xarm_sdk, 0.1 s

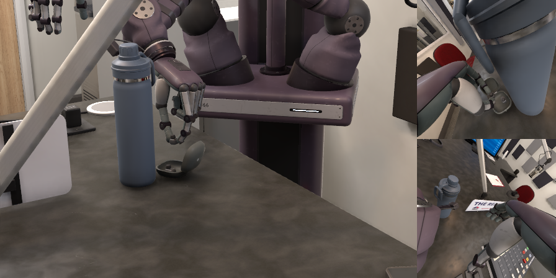R 601 -309 1039, 0 0 -100, 100 0 0, 114, tips 15 -24 137, 21 109 141, 4 109 141, -13 110 136, -28 111 118. L 658 -83 835, 21 3 -98, -45 -89 -13, 3, tips 15 -29 139, 15 -55 140, 7 -38 65, -9 -37 57, -23 -35 52. Camera 1846 297 1284, -91 -24 -34, -25 97 -2
right.set_servo_cartesian([600.8, -308.6, 1039.2, -179.9, -0.1, 90.0])
right.set_gripper_position(850)
right.move_thumb(15.1, -24.4, 137.4)
right.move_index(21.1, 109.2, 140.6)
right.move_middle(3.9, 109.5, 140.5)
right.move_ring(-12.6, 110.0, 135.9)
right.move_little(-28.1, 111.1, 118.2)
left.set_servo_cartesian([657.5, -82.7, 835.1, -172.7, -9.8, -28.0])
left.set_gripper_position(20)
left.move_thumb(15.3, -28.7, 139.2)
left.move_index(14.8, -54.8, 140.3)
left.move_middle(7.1, -38.1, 65.2)
left.move_ring(-9.1, -36.6, 57.4)
left.move_little(-23.2, -35.3, 52.1)

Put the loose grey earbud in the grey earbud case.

right.set_servo_cartesian([600.6, -308.3, 1039.4, -179.9, 0.0, 90.0])
left.set_servo_cartesian([658.5, -80.8, 806.2, -172.7, -9.8, -28.0])
left.set_gripper_position(3)
left.move_thumb(16.0, -38.5, 136.6)
left.move_index(16.8, -44.5, 136.9)
left.move_middle(7.1, -38.1, 65.1)
left.move_ring(-9.1, -36.6, 57.3)
left.move_little(-23.2, -35.0, 52.2)
